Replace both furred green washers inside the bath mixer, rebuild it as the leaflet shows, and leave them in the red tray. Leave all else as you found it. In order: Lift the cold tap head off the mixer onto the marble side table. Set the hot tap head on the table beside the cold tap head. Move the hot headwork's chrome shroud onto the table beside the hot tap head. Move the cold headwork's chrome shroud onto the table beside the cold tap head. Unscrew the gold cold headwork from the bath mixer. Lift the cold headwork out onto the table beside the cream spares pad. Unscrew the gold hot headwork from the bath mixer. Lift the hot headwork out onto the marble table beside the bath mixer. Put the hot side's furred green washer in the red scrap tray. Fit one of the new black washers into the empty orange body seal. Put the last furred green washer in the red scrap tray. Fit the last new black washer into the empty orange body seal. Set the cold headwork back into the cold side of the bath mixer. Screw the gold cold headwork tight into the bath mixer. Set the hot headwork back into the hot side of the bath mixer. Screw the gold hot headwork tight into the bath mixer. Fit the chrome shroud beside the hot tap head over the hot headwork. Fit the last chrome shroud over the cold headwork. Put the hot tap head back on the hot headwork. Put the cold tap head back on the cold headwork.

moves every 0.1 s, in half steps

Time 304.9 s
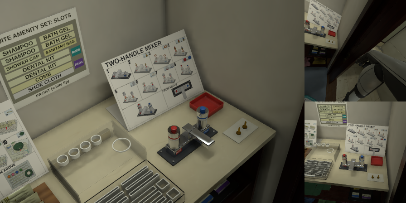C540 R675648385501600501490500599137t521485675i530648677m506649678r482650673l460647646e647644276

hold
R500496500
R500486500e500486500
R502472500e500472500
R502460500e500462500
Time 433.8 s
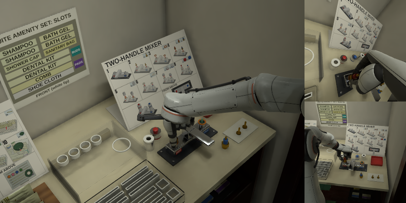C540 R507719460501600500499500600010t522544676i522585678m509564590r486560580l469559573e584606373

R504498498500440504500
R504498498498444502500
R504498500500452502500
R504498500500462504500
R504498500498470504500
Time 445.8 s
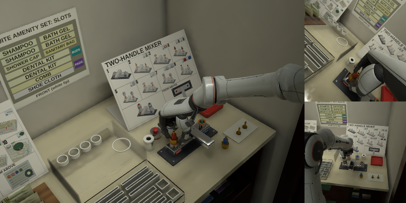C540 R507719460500600499421500561022t521537676i522597678m509561604r486557594l469555585e592605373

R502498498502532498500
R500498498502530500500
R500498498502530500500
R502498500502530498500
R500498498502528498500
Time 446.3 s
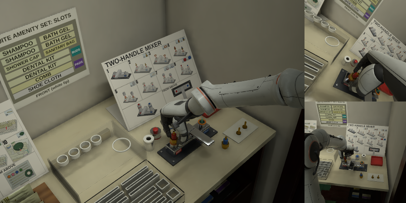C540 R507719460500600500442500581022t521537676i522597678m509561606r486557594l469555585e592604370

R500498500500528500500
R502498500500530500500
R502498500502532498500
R502498500502542498500
R500498500500552498500
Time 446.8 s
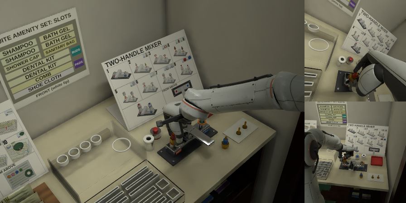C540 R507718460499600500472500596022t521537676i522597678m509561606r486557594l469555585e590605370

R500500500500556498500
R502500500502564498500
R502500500502578496500
R500500498500590496500
R500500498498596496500
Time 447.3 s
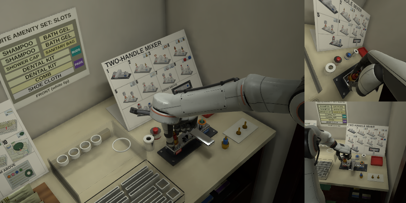C540 R507718460499600501543500590022t521536676i522597678m509561606r486557594l469555585e578608375

R502502498498598496500
R502502498498602498500
R500502498498602498500i500499500
R502502498496604498500
R502504496496606498500t500505499i500494498m500500498r500500498l501500498
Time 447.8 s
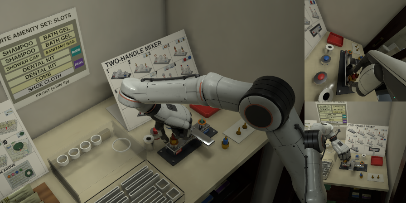C540 R507718460499600502599500515021t521537676i522597678m509561605r486557594l469556585e557622390

R502504498496594498500t500502501i500497500m500501500r499500500l501500500
R500504498496572500500t500503501i500497501
R500502498496546500500t500502501r500500501l500500501
R502500498t500505500i500495500
Rt500506500i500493500
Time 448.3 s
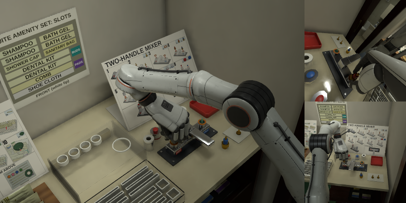C540 R507718460501600500595499469012t522543677i522589679m509562605r486557594l470555585e551633401

Rt500506500i500493500
Rt500500499i500496500
Rt500508497i501492497m500499499r500500499l500500499
Rt501516495i503485495m500499495r500500496l501500496
Rt501522494i503480493l501501496
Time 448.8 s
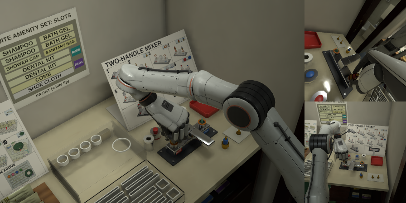C540 R507719460501600500595499469009t522544676i522587678m509562602r486557591l470556582e551633401

R502498500500494502500m500500495r500500496l501501496
R502498500500472502500m500500495r500500496l501501496
R504498498500446500500t502520494r500500496
R504498498500420500500m500500496r500501496l500501497
R504498500500402500500m500500496r500501496l500501497
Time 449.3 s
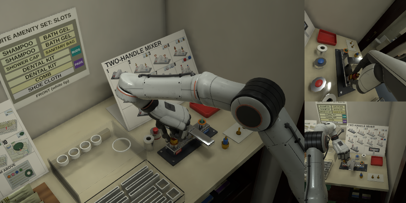C540 R507719460500600499599500515009t521545676i522587678m510562595r486558585l470557576e554626394

R504496500502396500500
R502496500502396500500m500500496r499501496l500501497
R504498500502398502500
R504498500500400502500m500501497r500502498l500501498
R504498498500402502500
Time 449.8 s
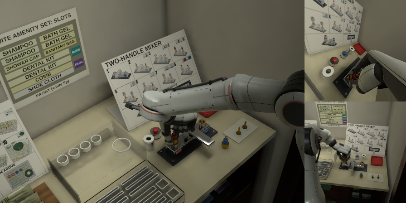C540 R507719460501600499544501590009t521545677i522586678m510563590r486559580l469559573e572611379

R504498498502406502500m499502498r500502499
R504498498502420502500
R504498498502436502500
R504498500500464504500
R504498500500486504500
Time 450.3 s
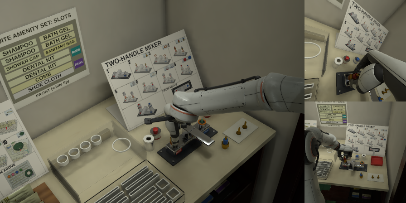C540 R507718460500600500489500599010t522545677i522586678m509564589r486561580l469559572e586605372

hold
hold
R502498500500482500500
R502498498500464500500
R504498498500460500500
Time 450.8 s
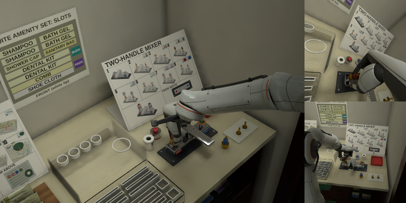C540 R507718460501600500471500596010t521545676i522587678m509564589r486561580l469559572e589605371

R504498498500462502500
R504498500498464502500
R502498500498464502500
R502498500500466502500
R504498500500468502500
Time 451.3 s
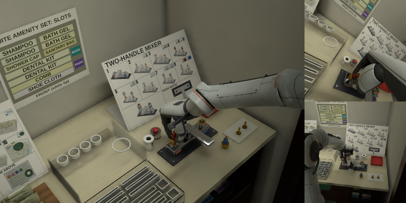C540 R507718460500600500441500581009t521545676i522587678m509564589r486561580l469559572e592604370

R504498500500470500500
R504498500500470500500
R504498500498470502500
R502498500498472502500
R502498500498468502500
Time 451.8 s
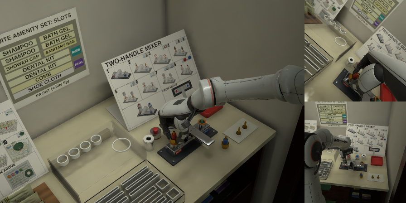C540 R507718460501600500421500562009t521545676i522587678m509564589r486561580l469559572e592605372

R502498500498464502500
R502496500500470502500
R502492500
R502490500
hold
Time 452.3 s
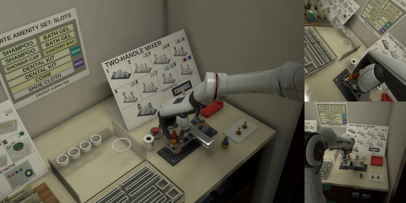C540 R507717460500600500412500548009t521545676i522587678m509564589r486561580l469559572e591605374

hold
Rt504520494r499501499
R502498500
R502490500
R502478500
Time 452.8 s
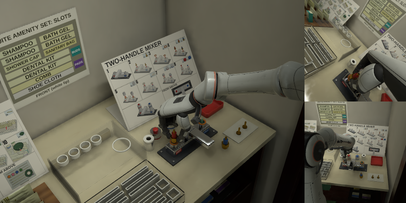C540 R507716460500600500412500548010t521545676i522587678m509564589r485561579l469559572e592605374

R504464496
R507454487500504500500
R516460467500514500500
R528478440498524500500
R534498425500528498500
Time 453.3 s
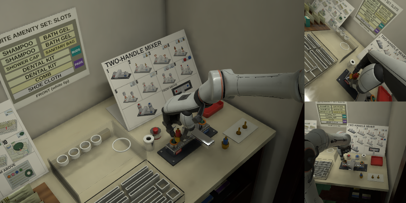C540 R511708451499600500419499559010t521545676i522587678m509564589r485561579l469559572e599603364

R535508427500528498500
R531518433500528498500
R524536446500522498500
R519556458500516498500
R512570475498508498500
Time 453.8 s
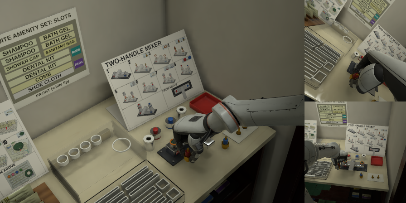C540 R518718436500600501433499574010t521545676i522587678m509564589r485561579l469559572e609604352

R505572490
R502562498
R502552498
R502528498
R502508498500502500500
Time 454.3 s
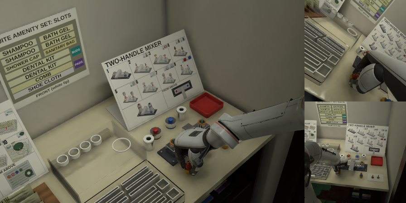C540 R518731436500600500433500574010t521545676i522587678m509564589r485561579l469559572e602603359

hold
hold
hold
R502502502
R502508502
R502510500
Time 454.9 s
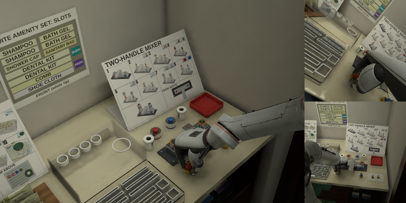C540 R518732436500600500433501575010t521545676i522587678m509564589r485561579l469559572e602603359

R502510500
R500508500
R502498500
R502498500
hold
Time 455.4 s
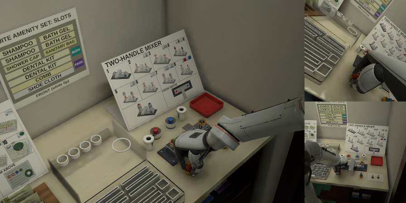C540 R518733436500600500433501575010t521545676i522587678m509564589r485561579l469559572e601603360

hold
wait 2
Rt503518495i503483494
Rt501508498i501492498
Rt500499500i500501500
hold
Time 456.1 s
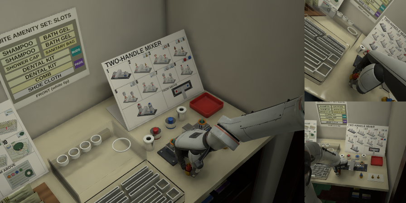C540 R518733436500600500433501575012t521543677i522588678m509564589r485561579l469559572e601603360

Rt500499500i500501500
Rt500498500i499502500
Rt500497500i499504500
Rt500494500i499507500m500498507r500498506l501498505
Rt500496500i500505500m500497510r500498505l500498504
Rm500499511r500497509l501498508
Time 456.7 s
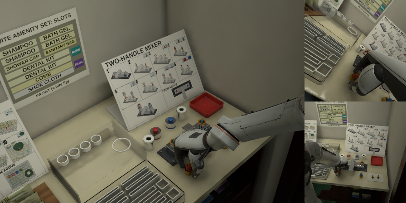C540 R518733436500600500433501575021t521537677i521596678m509561597r486559585l469557577e601603360

Rm500500507r500500505
Rm500500506r500501505l500500504
Rm500500503r500500503l500500502
Rm500500503l500500502
Rr500499502
Rr500499502l501499502
hold
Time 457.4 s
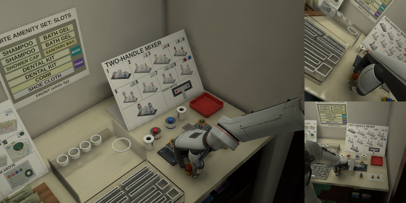C540 R518733436500600500433501575021t521537677i522596678m509561605r486557593l469556584e601603360

hold
R500500500
hold
hold
R500472502
R500440502
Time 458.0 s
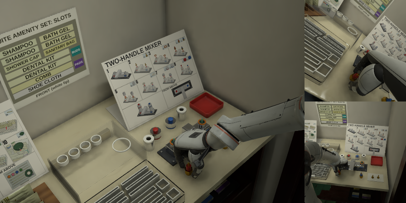C540 R518731436500600500434501575021t521537677i522596678m509561605r486557594l470555585e602603359

R498412504
R495404512
R487414541500500500500
R477438572t501503500i500496500
R471470592t500509500i500490500
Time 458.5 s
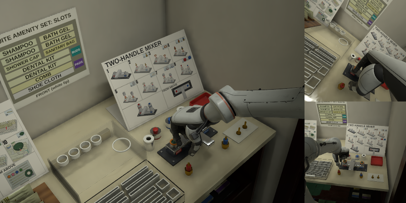C540 R515710444500600500434500575020t521538677i522595678m509561605r486557594l470555585e606603355

R467492599t500502499i500497499
R474500582t501509498i501491497m500501498r500500498l500500498
R483500561t500503500i500495500m500501501r500500501l501500500
R492498533t500501501i500499501r500500501
Rt500501501i500500501l500500501
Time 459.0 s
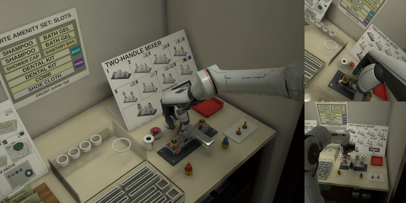C540 R509709463501600499433502575007t522546676i522585678m509562605r486557594l470555584e594604369

Rt500502499i500497499m499500500
Rt501510497i502489497m500499496r500500497l500501497
Rt500501500i500499500m500499500r500500499l501500500
Rt500506499i500496499m500500498r500500498l501500499
R498508494t500511497i501491497m500500496r500500496l501501497
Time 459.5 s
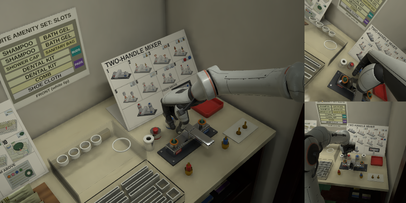C540 R509709463500600500434500575000t522551675i523580677m509562604r486557592l470555584e594604369

R493524484t500498501i500502501m500500501r500500501l500500501
R493538483t499492503i498509503m500500503r500500503
R495540488
R498530494m500500501
Ri500501500
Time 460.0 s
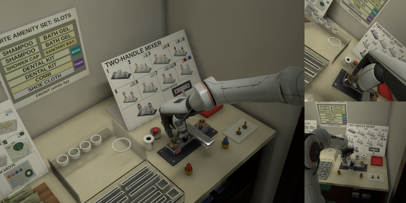C540 R507718460500600500434500575004t521548677i522584678m509562605r486557594l470555584e592604371

hold
R502498498
hold
hold
R502500500
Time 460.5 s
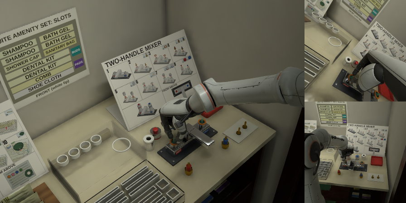C540 R507718460500600500434500575004t521548677i522584678m509562605r486557594l470555584e592604371

R502504500
R502508500
R502510500
R502508500
R502508500
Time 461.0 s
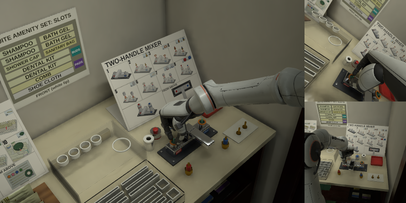C540 R507720461500600500434500575004t521548677i522584678m509562605r486557594l470555584e592605371

R502498498
hold
hold
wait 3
R502496500
R502492500t500504499i500498500
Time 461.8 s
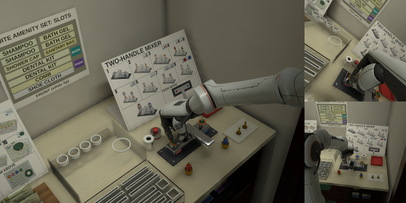C540 R507719460500600500434500575004t521548677i522584678m509562605r486557594l470555585e592604371

Rt500507499i500496500
Rt500506500i500495500
Ri500495500
Rt500501500i501495500
Rt500503499i500497499m500500499r500500499
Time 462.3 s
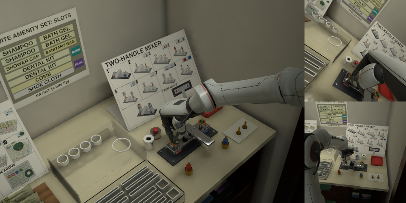C540 R507718460500600500434500575000t521553677i523579679m509562605r486557594l470555585e592604371

R500498500t501504498m500500496r500500497l500501497
Rt501506498i501496498m500499495r500500496l501500496
Ri501495499m500500495r500500496l501501496
Rt500504499m500500496r500501496l500501497
hold
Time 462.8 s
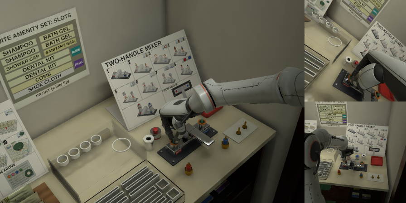C540 R507718460500600500434500575000t521554676i523579679m509562599r486557588l470557580e592604371

R502498500
R502492500
R502486502
R502484502
R502484500
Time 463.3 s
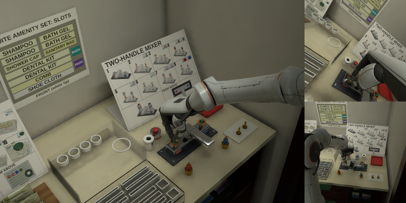C540 R507716461500600500434500575000t521554676i523578679m509561598r486558587l469557579e593604370

R500484500
R500486500
hold
R502496498
hold
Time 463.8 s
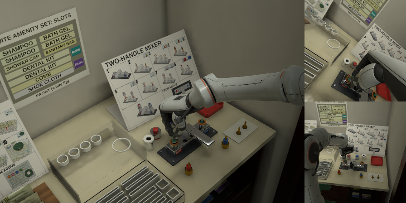C540 R507714461500600500434500575000t521554676i523578679m509561598r486558587l469557579e593604369

hold
R504474504500502500500
R509450513500506500500
R525450536500516500500
R541470559500528500500
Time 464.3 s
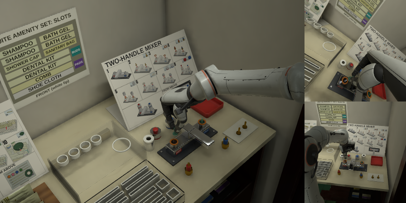C540 R510706466500600500440500580000t521554676i523578679m509561598r486558587l469557579e595604368

R548486573500534500500
R550494574500536500500
R550498576502536498500
R550500574502536498500
R550500574502536498500
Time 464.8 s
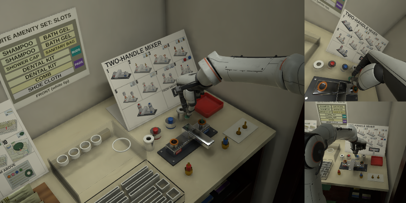C540 R522704484499600499467501594000t521554676i523578679m509561598r486558587l469557579e592605375

R552500576502536498500
R550500574502534498500
R548500573504534498500
R550498574504536498500
R550498574502536498500
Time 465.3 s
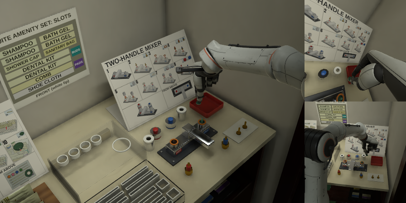C540 R535704505499600499500501600000t521554676i523578679m509561598r486558587l469557579e588608386

R550502574502536498500
R548510573502534498500
R543538563502530498500
R534562550502524498500
R520568529502516498500
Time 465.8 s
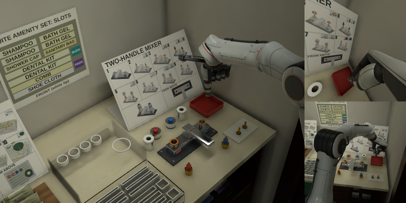C540 R547712523499600498529502596000t521554676i523578679m509561598r486558587l469557579e583616401

R509554509504506498500
R502532498
hold
hold
hold
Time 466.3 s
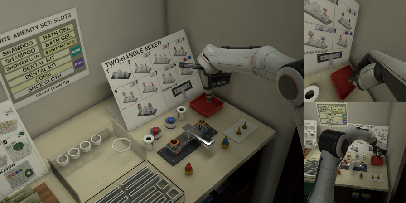C540 R548720524500600500531500595000t521554676i523578679m509561598r486558587l469557579e582618404

hold
hold
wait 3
R502514498
R502530498
R502536498
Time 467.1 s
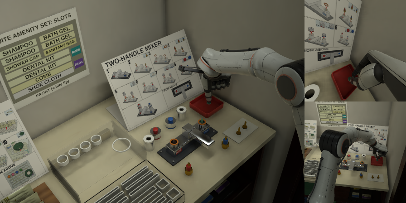C540 R548724524500600500531500595000t521554676i523578679m509561598r486558587l469557579e582619405

R500528498
R500514498
hold
R502498498
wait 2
R500502498
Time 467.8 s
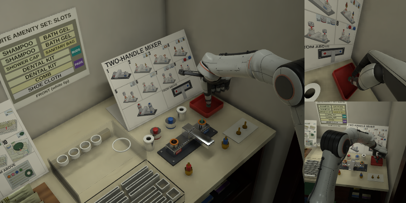C540 R547727524500600500531500595000t521554676i523578679m509561598r486558587l469557579e581620406

R500506498
R502508498
R502508500
R502508500
R502498498
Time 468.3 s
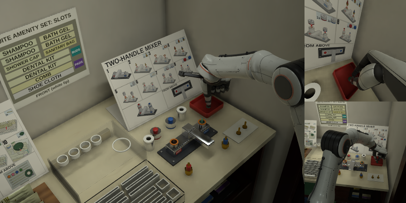C540 R547729524500600500531500595000t521554676i523578679m509561598r486558587l469557579e581620407

Rt501504499m500501499r500501499l501500499
hold
hold
hold
hold
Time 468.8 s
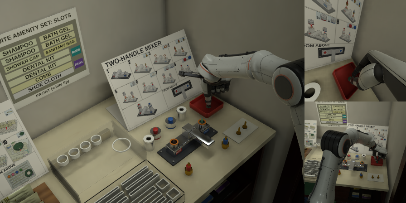C540 R548729524500600500531500595000t521554676i523578679m509562597r486559586l470557578e581620406

Rt501503500i500497499
Rt500501500i500499500
Rt500499500i500501500
Ri500501500
Rt500498500i500502500
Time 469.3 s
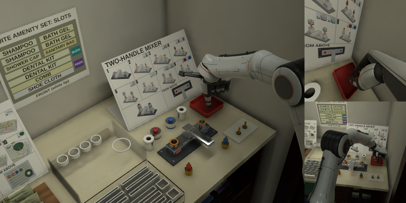C540 R548729524500600500531500595000t521552677i523579679m509562597r486559586l470557578e581620406

Rt500498500i500503500
Rt500494500i499508500m500500502r500500502l500500501
Ri499506500m500499504r500500503l500499502
Rt500497500m500499505l500499502
Rm500499505r499500503l500500502
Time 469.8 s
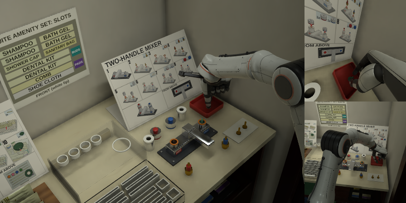C540 R548729524500600500531500595006t521547677i522586679m509561602r486559589l469556580e581620406

Rm500500503r499500503l500500502
Rm500501503r500500503l500500502
Rr500499502l501500502
Rr500499502l501500502
hold
R500492498l500499501
R502466498
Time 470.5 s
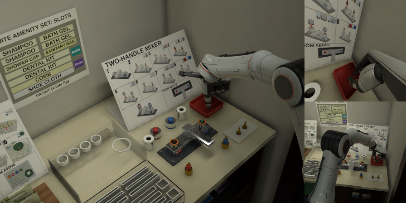C540 R548728524500600500531500595007t521546677i522586679m509562606r486557594l469555584e581619405

R505446492500494500500
R520454478502482496500
R533478463501470492500
R539492457501464492500
R539496459501464492500
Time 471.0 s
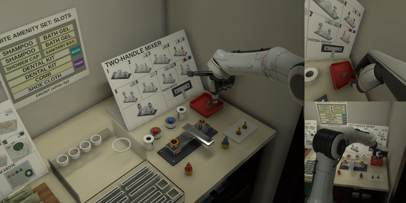C540 R554720518505600502512497599007t521546677i522586679m509562606r486557594l469555584e587613396

R539498459501464492500
R539498459500466494500
R541498457500464494500
R539498459501466492500
R535498461501470492500
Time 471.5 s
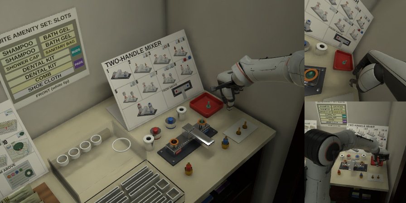C540 R565720507512599507478496597007t521546677i522586679m509562606r486557594l469555584e595607385

R531500464500470494500
R530500468498472496500
R530500470500474496500
R528498468500476494500
R528498468500476494500
